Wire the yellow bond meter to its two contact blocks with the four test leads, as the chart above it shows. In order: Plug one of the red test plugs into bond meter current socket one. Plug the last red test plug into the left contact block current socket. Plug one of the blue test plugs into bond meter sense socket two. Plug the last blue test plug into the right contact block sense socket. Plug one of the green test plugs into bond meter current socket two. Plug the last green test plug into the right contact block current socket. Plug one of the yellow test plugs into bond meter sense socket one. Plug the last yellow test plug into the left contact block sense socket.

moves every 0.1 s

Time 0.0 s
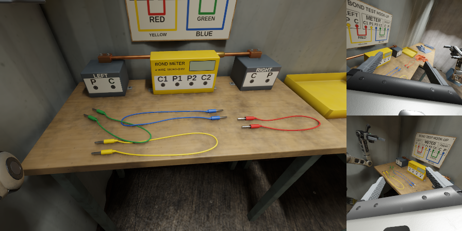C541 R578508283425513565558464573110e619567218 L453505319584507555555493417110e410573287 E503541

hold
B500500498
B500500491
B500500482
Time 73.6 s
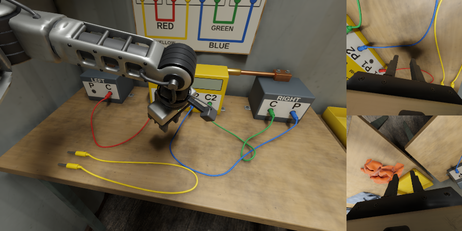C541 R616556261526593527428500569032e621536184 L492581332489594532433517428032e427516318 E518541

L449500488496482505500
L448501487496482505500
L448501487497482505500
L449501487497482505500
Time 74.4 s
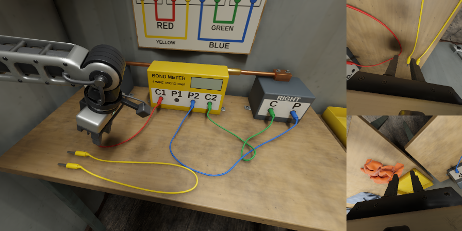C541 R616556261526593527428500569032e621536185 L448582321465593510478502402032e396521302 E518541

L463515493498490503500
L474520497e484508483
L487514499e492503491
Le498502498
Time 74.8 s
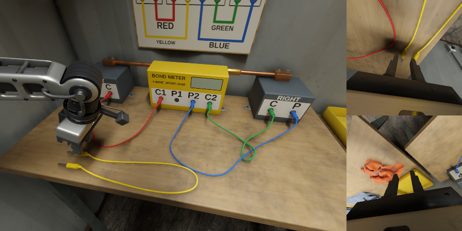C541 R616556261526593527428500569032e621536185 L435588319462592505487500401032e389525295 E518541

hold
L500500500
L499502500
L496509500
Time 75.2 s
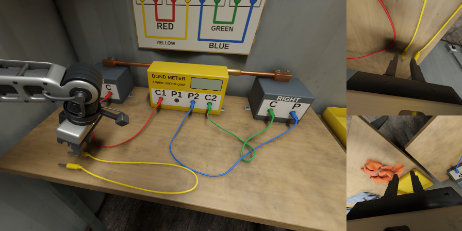C541 R615556261526593527428501569032e620536184 L435589319462592505487500401032e388525295 E518541

L493517500
L492519501
L493517501
L495511501
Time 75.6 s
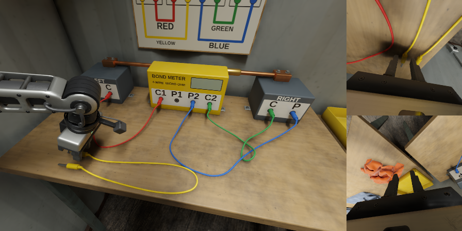C541 R615556261526593527428501569032e620536184 L432596319462592505487500401032e387528293 E518541

L497506501
hold
hold
L501500500500501500468
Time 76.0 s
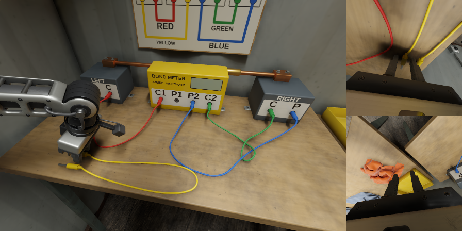C541 R615556261526593527428500569032e620536184 L431598319462592505487500401032e387529293 E518541

hold
L500500500500500500500
hold
hold
hold
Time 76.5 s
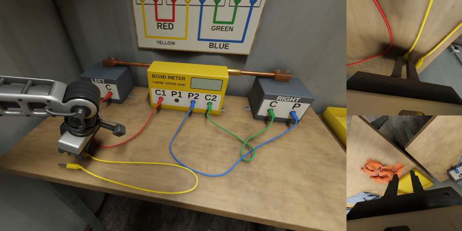C541 R615556261526593527428501569032e620536184 L432598319462592505486500401013e387529293 E518541

L502484500500506500500
L506467501500512499500
L513462504501515499500
L519466509501517499500
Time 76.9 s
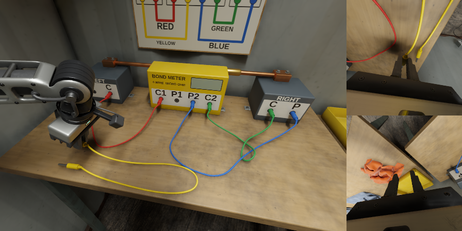C541 R616556261526593527428501569032e620536184 L436585321465593513468502405013e386526292 E518541

L523477512500518500500
L525489514500518499500e515486515
L526496516501518499500
L527499516501518499500
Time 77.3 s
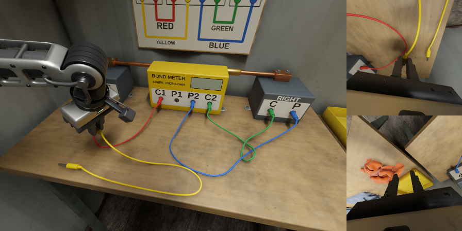C541 R615556261526593527428501569032e620536184 L447580327471593523444502417013e392521298 E518541

L527501516501518499500
L527501515501519498500
L527500515501519498500
L528499515501518499500
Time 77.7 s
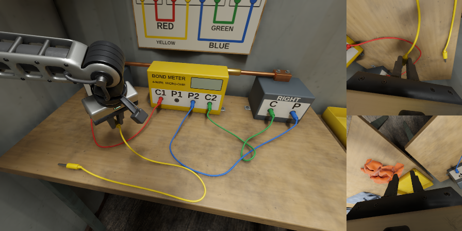C541 R616556261526593527428501569032e621536185 L459580334480593531423505437013e398519304 E518541

L528500515501518499500
L527500515501518498500
L527500515501518498500
L528500515501518499500
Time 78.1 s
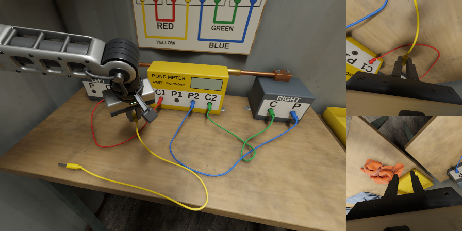C541 R616556261526593527428501569032e621536184 L471580341491593536409507460013e405518308 E518541

L528500514501518499500
L527500514501518499500e512496507
L527500514501518499500
L528499514500518499500
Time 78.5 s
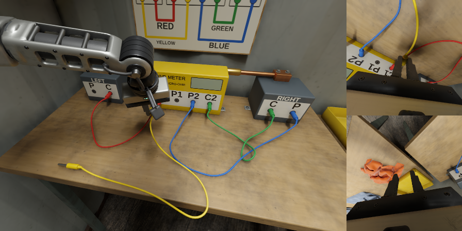C541 R615556261526593527428501569032e620536184 L483580347502593538401508487013e411517312 E518541

L528500514500518498500
L527501514501518498500
L526504516501517499500
L524508517501514499500
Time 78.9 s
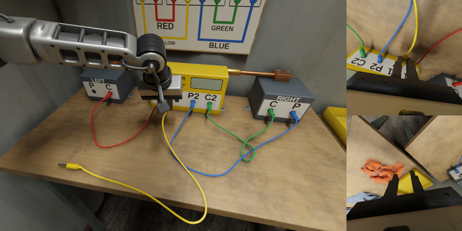C541 R615556261526593527428501569032e620536184 L495581354514592536401510513013e417518316 E518541

L518515516501509499500
L510518514
L504512509
hold
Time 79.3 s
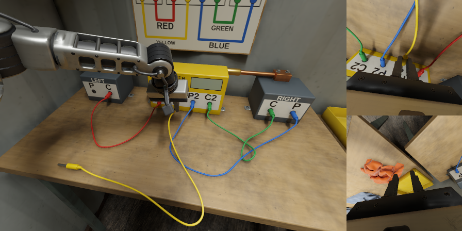C541 R615556261526593527428501569032e620536184 L499587359516592536402510518013e422522318 E518541

hold
hold
L500500504
L501500509
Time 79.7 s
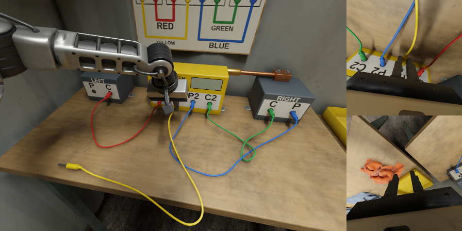C541 R615556261526593527428500569032e620536184 L499587360516592536402510518013e422522318 E518541

L503500513
L504500517
L504501521
L504502522
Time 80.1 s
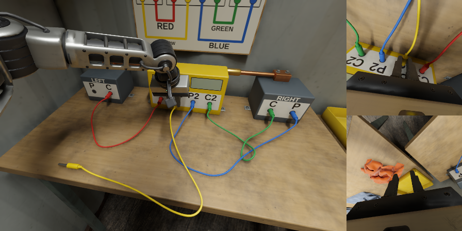C541 R616556261526593527428500569032e621536185 L500587366516592535402510518013e426523320 E518541

L503502520
L503503518
L502503513
L501502511
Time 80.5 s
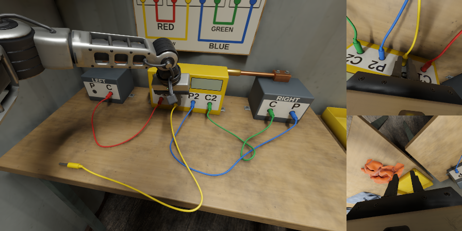C541 R616556261526593527428500569032e621536185 L501587369516593534402510518013e428524321 E518541

L500501505
L499500499
L499500498
hold
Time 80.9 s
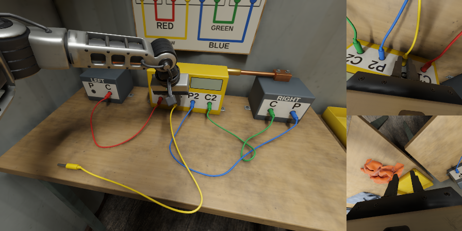C541 R615556261526593527428501569032e620536184 L500587368516592536402510518013e426523319 E518541

hold
L500499499500500500519
hold
hold
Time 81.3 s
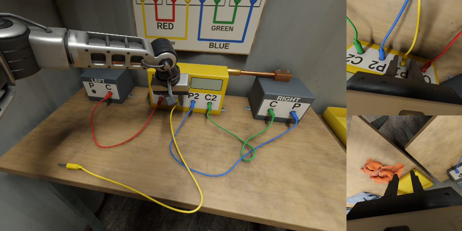C541 R616556261526593527428500569032e620536184 L500587368516592535402510518032e427523320 E518541

hold
hold
hold
L493489491e491490496
L486479483500498500500
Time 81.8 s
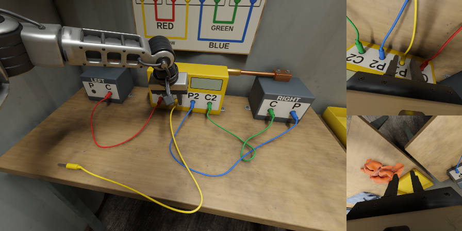C541 R615556261526593527428501569032e620536184 L498584365516592536402510518032e425522319 E518541

L482481481500492500500
L481491482499485501500
L480497483498482501500
L479499483498482501500
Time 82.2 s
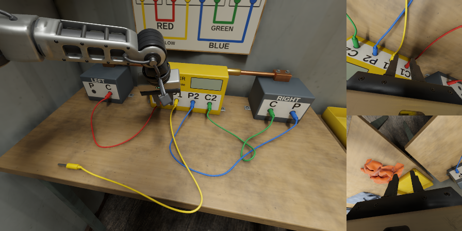C541 R615556261526593527428500569032e620536184 L490580357507593537401510496032e418518316 E518541

L478500484499482501500
L478501483499482500500
L479501483498482500500
L479501483498481501500
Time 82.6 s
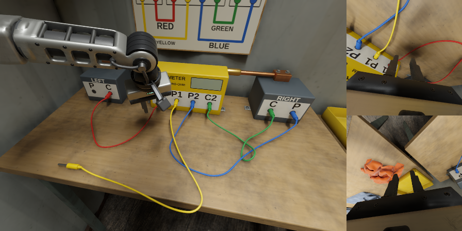C541 R616556261526593527428501569032e620536184 L480580350497593536406509468032e413517313 E518541

L479501483498481501500
L479501482499482500500
L479501482499482500500
L479501483498482501500e491497494
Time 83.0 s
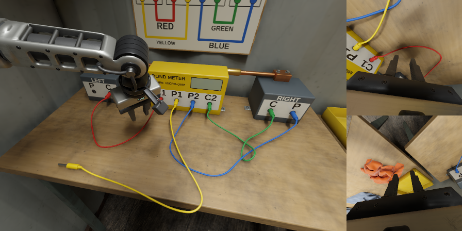C541 R616556261526593527428500569032e620536184 L471580342487594532418508443032e409518311 E518541

L479501483498482501500
L479500482499482501500
L479500482499482501500
L480501482498482500500
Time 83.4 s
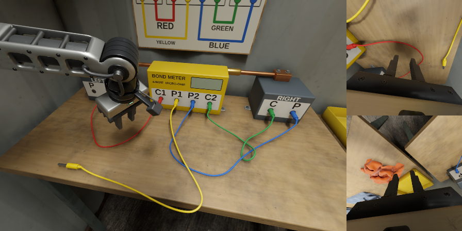C541 R616556261526593527428500569032e620536185 L462580334478594525437506423032e404517308 E518541

L480501482498482500500
L479501482499482501500
L479501481498481501500
L480501481498481501500
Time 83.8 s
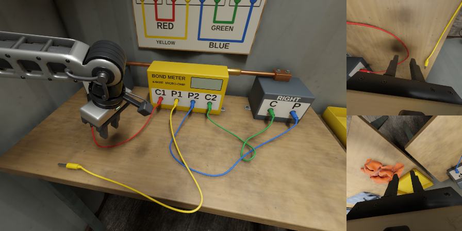C541 R615556261526593527428500569032e620536185 L453581326472595516461503408032e399519304 E518541

L480500481499482500500
L480500482499482500500
L480501482498482501500
L480502482498482501500e486503486
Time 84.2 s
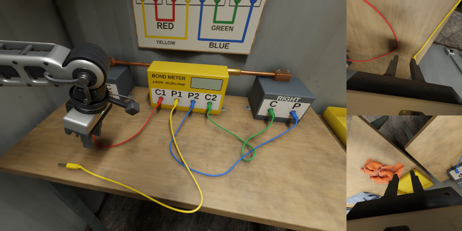C541 R615556261526593527428500569032e620536184 L444581317468595505487501401032e392522299 E518541

L480504481498482501500
L480507483499484500500
L481515486499490500500
L482520490
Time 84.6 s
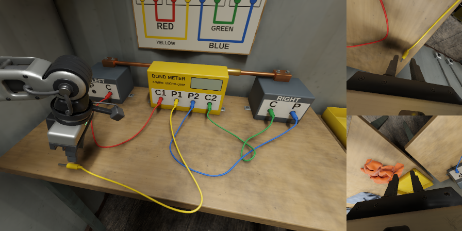C541 R615556261526593527428500569032e620536184 L435586311468595498507500400032e386526291 E518541

L489514494
hold
hold
hold
hold
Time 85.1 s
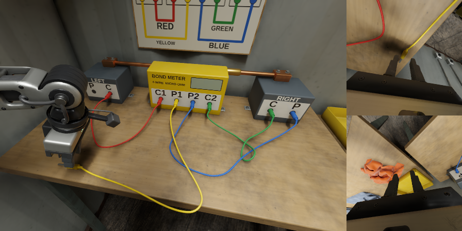C541 R615556261526593527428500569032e620536184 L434589310468595498507500400032e383528288 E518541

hold
L497509499
L493518498
L492521499
